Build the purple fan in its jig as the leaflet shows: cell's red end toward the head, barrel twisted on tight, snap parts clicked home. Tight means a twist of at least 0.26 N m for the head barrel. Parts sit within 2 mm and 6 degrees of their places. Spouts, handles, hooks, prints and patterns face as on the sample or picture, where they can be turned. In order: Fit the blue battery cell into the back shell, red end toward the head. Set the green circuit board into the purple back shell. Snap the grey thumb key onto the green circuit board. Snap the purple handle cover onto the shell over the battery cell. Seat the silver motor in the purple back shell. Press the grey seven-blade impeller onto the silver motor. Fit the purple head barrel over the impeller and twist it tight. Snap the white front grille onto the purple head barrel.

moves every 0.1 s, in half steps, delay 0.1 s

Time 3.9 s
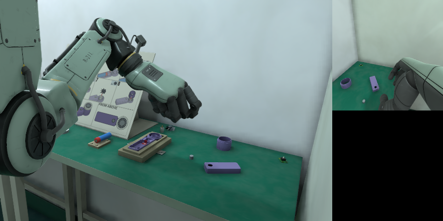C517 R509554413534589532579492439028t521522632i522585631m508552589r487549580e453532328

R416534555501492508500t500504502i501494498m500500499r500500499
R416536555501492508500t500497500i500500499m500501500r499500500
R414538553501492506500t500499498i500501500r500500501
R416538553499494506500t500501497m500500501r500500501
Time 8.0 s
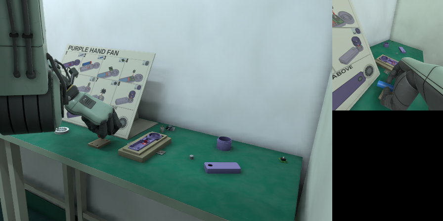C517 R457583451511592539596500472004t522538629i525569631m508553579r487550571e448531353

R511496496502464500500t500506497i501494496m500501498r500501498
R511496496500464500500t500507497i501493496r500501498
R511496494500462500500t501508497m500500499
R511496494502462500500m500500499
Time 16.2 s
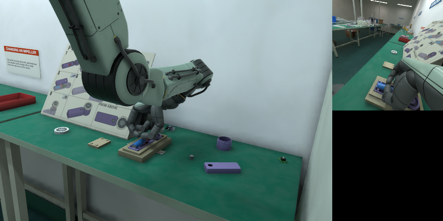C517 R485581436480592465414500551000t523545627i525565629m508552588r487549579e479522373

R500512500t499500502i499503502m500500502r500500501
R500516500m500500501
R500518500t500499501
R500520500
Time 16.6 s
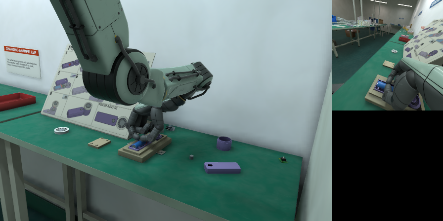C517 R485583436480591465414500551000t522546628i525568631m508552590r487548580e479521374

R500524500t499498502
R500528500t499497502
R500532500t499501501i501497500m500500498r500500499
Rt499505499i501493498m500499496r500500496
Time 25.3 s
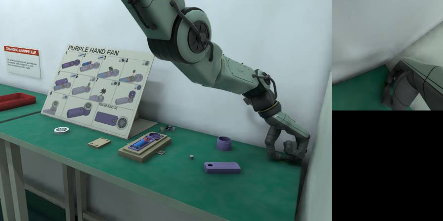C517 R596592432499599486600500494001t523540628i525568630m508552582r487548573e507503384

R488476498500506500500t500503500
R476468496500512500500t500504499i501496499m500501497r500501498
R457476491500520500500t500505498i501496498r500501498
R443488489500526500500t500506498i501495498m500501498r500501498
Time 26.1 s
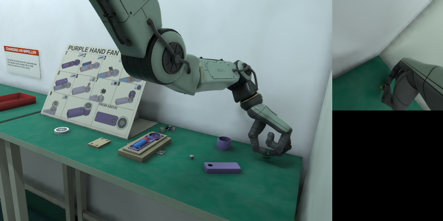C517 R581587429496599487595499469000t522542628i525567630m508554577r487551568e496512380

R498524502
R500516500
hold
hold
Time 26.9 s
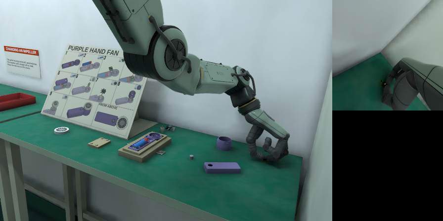C517 R580591429495599487595500468000t522542629i525566630m508554576r487551568e497511382

hold
Rt500498500i500501500
Rt500498500i500502500
R500498500t500497500i499504500m500500501r500499501
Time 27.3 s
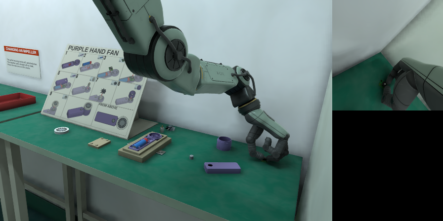C517 R580591429495599487595500468001t522540629i525567630m508554576r487551568e497511382

R500496500t500494500i498509500m500499506r500498506
R500490500t500491501i498511500m500500507r500497508
R500482500500498500500t500490501i498512500m500500507r500498507
R500480500502486500500m500500507r500500506
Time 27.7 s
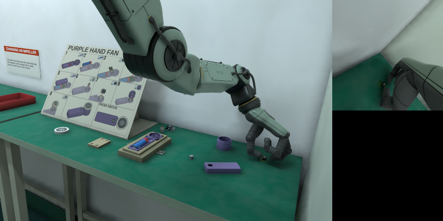C517 R580590429495599487595500468014t522532629i523577630m508553582r487548574e496511381

R500482500502474498500t500498499m500499506
R500488498502468498500
R500494500504464499500r500500501
R502498500504462501500
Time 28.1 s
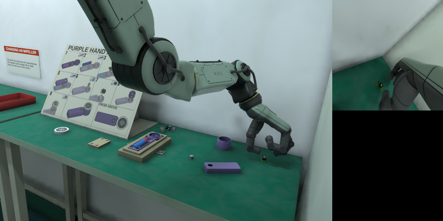C517 R580586429498599488599500488020t522529629i523583630m508553589r487549579e492516375

R502498500504464501500
R502498500504464501500
R502500498504464501500
R502500500504464501500
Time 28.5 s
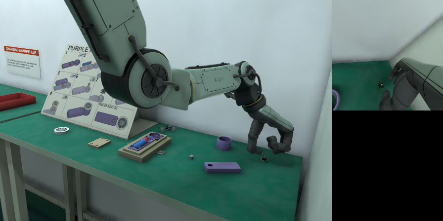C517 R581586430501599490599501516020t522529628i523583630m508552589r487549579e489521368

R500500500504464501500
R502500500504464501500
R502500498504464501500
R502502498504464501500
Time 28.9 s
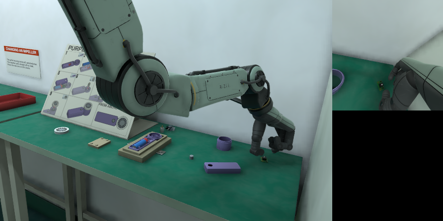C517 R582586430503600493590500543020t522529628i523583630m508552589r487549579e488523363

R502502498504464503500
R502500500504464503500
R502500500504464503500
R502502500502464502500
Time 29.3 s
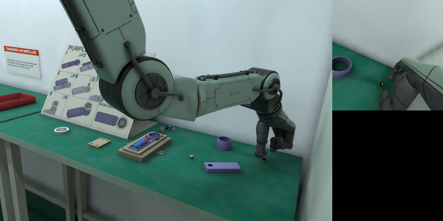C517 R582586430503600496575500566020t522529628i523583630m508552589r487549579e489523360

R502500500502464502500
R502500500504464503500
R502500500503464505500
R502502498501464504500
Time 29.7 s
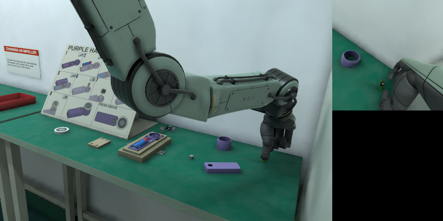C517 R582586430501600499551500586020t522529628i523583630m508552589r487549579e496520360

R504500501502466502500
R502502500502474502500
R500502500500484502500
hold
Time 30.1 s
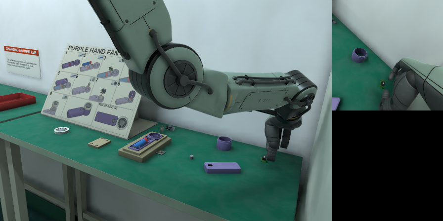C517 R583587430500600500534500594020t522529628i523583630m508552589r487549579e501517360

hold
hold
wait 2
R501498504500496500500
R502498511500492500500
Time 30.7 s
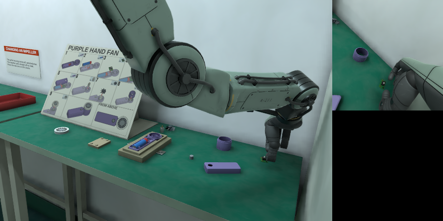C517 R583587431500600500532500595020t522529628i523583630m508552589r487549579e503516361

R504500513500490500500
R502502511500492500500
hold
hold
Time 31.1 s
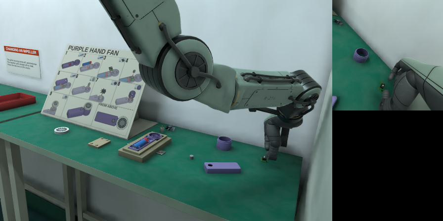C517 R583587433500600500526500596020t522529628i523583630m508552589r487549579e505514363

hold
R500500500
hold
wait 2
R498506502
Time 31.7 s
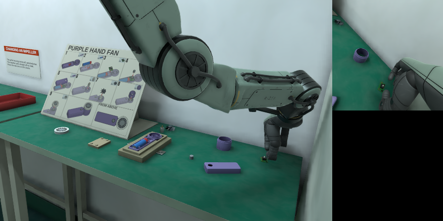C517 R583587433500600500526500596020t522529628i523583630m508552589r487549579e505514363

R496514501500498500500
R494520501
R496522501
R496520501
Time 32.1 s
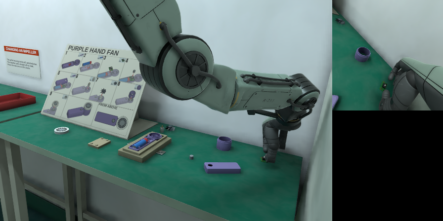C517 R582590433500600500526500597020t522529628i523583630m508552589r487549579e506514363

R496514501
R498508502
hold
Ri500501501
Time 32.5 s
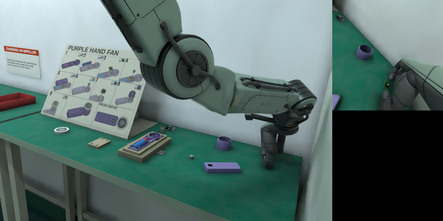C517 R582593433500600500526500597020t522529628i523583630m508552589r487549579e506514363

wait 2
Rt500503500i500498501
R498504500t500505500i500496501
hold
Ri500496500
Rt500502500i500496500
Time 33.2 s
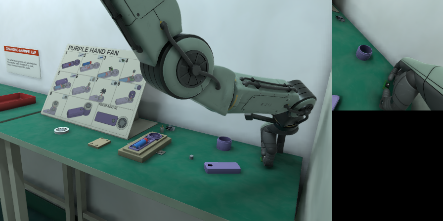C517 R582593434500600500526500597014t522533629i523580630m508552589r487549579e506514363

Ri500496501
Rt500499500i500501501
Rt500500499i500499500
Rt501504498i501495498m500500496r500500497
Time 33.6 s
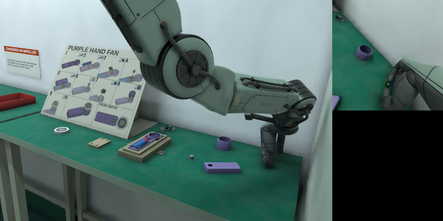C517 R582592434500600500526500597012t522534629i523578630m508552589r487549579e506514363

Rt501505498r500500496
Rm500500496
Rm500500496r500500497
Rm500500496r500500497
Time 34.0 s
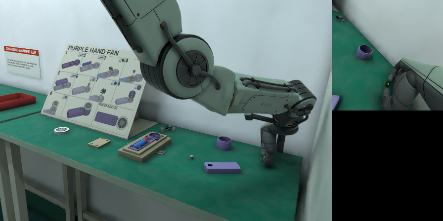C517 R582593434500600500526500597012t522534628i524578630m508553585r487549576e506514363

Rm500500496r500500497
Rm500500496r500501497
R498494498
R496484499500502500500m500501497r500501497
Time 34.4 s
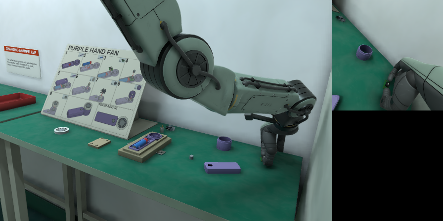C517 R582593434500600500526500597012t522534628i524578630m508553579r487549572e506514363

R483474503500510500500
R463472504500520500500m500501498r500501497
R446476507500530500500
R438482508500536500500
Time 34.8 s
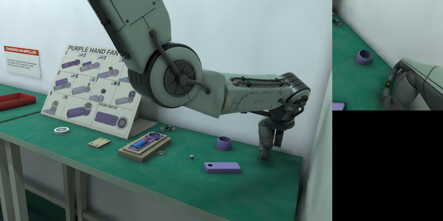C517 R578588434500600500533500594012t522534628i524578630m508554576r487550569e499519361

R436486510500536500500
R436486510500536500500
R436486510500538500500
R434486509500538500500
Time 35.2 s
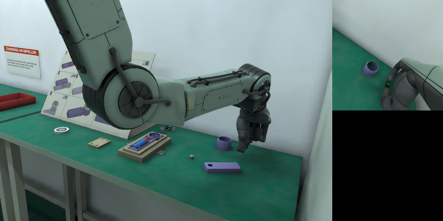C517 R564584436500600500558500582013t523534628i524578630m508554576r487551568e482526356

R434488509500536500500
R436488510500536502500
R436490510500538502500
R436490510500538500500
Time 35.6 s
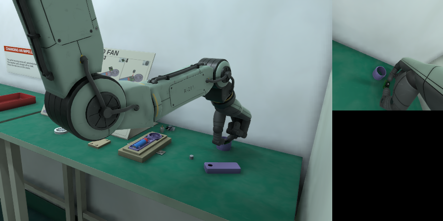C517 R549581437500600500578500562013t523534628i524578630m508554576r487551568e470530352

R434492509500536500500
R434492509500536502500
R434494509500538502500
R433496511500538502500
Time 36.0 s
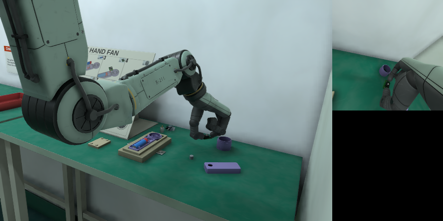C517 R535579439500600500593500537013t523534628i524578630m508554576r487551568e464531351

R433498511500536502500
R433498511498536502500
R431498511498536502500
R431500511500536502500
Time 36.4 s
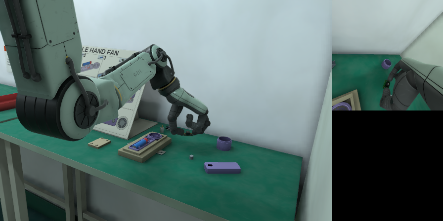C517 R518578441501600500600499506013t523534628i524578630m508554576r487551568e460530355

R432500509500538502500
R432500509499538504500
R431502511497536504500
R433504511498536502500
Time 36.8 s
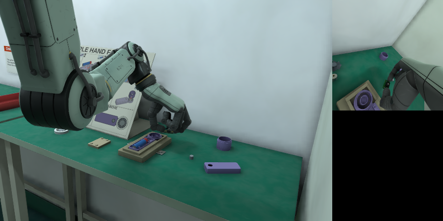C517 R505578443501600501598499481013t523534628i524578630m508554576r487551568e459529360

R440506508500534502500
R452510506499530504500
R473514506499520504500
R489516502497512504500
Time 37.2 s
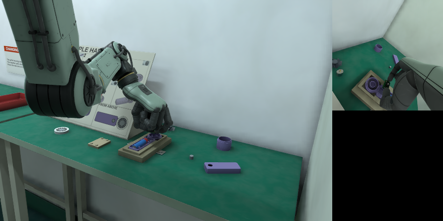C517 R491579445501600501589499455013t523534628i524578630m508554576r487551568e456527369

hold
R500502500500502502500
R500500500
Rt499504499i501494498r500501500
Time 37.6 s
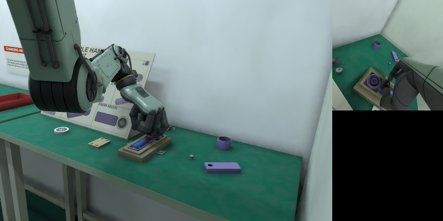C517 R491581445500600500587500451013t523534628i524578630m508554576r487551568e456526370

hold
hold
R500506500
R500512500
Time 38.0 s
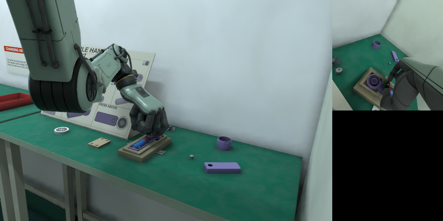C517 R491581445500600500587500451013t521534629i524577630m508554576r487552568e456526370

R500516500500502500500
R500514500
R500512500
R500510500
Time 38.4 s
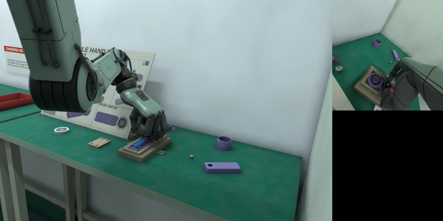C517 R491584445500600500587500451013t521534629i524577630m508554576r487552568e456526371

hold
hold
hold
hold
hold
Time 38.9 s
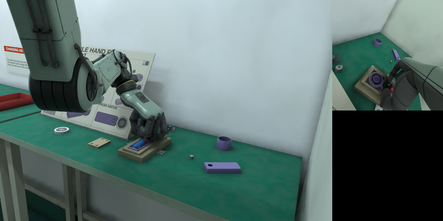C517 R491585445500600500587500451013t521534629i524577630m508554576r487552568e456526371

R500500500500498500500t500502499i500498499
Rt499500500i500499500
R500500500500498500500t500499500i500501500
hold
Rt500498500i500502500
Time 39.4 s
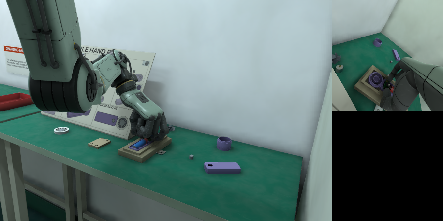C517 R491585445500600500588500452013t521534629i524577630m508554576r487552568e456526370

Rt500498500i500502500
Rt500498500i499503500
R500498500
R500490500i500501500
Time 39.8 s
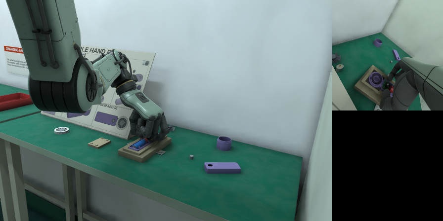C517 R491585445500600500588500452017t521531629i523580630m508554576r487552568e456526370

R502480500500498500500t501500500i500501500m500499506r500498505
R507472497498490502500m500499507r500499506
R511472494495480503500m500500507r500499506
R517482493493472503500m500500507r500499506
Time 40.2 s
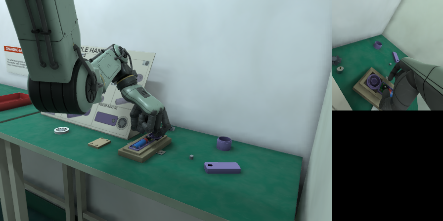C517 R492580445499600499590500457017t522531629i523581630m508553582r487550573e456526369

R521492493492468501500m499499506r500499505
R521496493492466501500r500499504
R519498493494464501500m500500502
R519498493494464501500
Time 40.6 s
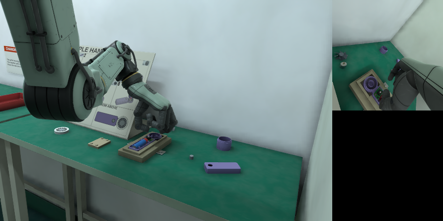C517 R497578443499600492599500484017t522531629i523581630m508552589r487549579e457529363

R522500491492466501500r500500501
R521500493492466501500
R519500493492464499500
R519498493492466497500
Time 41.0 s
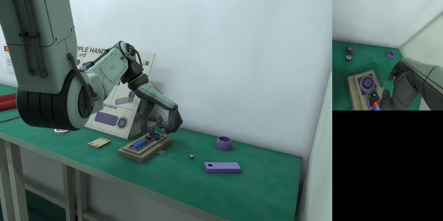C517 R501578441501599486600501508017t522531629i523581630m508552589r487549580e458530359

R518500491492466497500
R520500491492466499500
R520502491492466499500
R520502491494464497500
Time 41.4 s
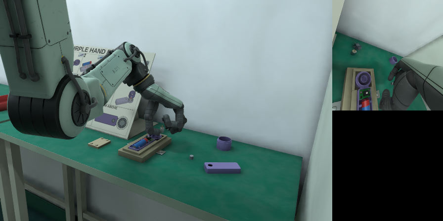C517 R505578439506598481594501534017t522531629i523581630m508552589r487549580e458531353

R520502491495464495500
R518502491495466495500
R518502491495466495500
R520504491493466495500
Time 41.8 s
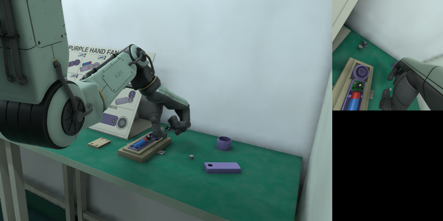C517 R510579437515597479582500558017t522531629i523581630m508552589r487549580e457532347

R520504491493466495500
R520506489495464493500
R520506489497464493500
R518506489497466493500
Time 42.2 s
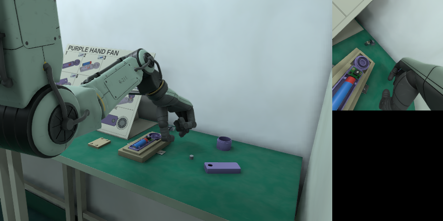C517 R515580435525595479563500578017t522531629i523581630m508552589r487549580e456532341

R520506489495466493500
R520508489495466493500
R520508489497464491500
R518508489497464491500
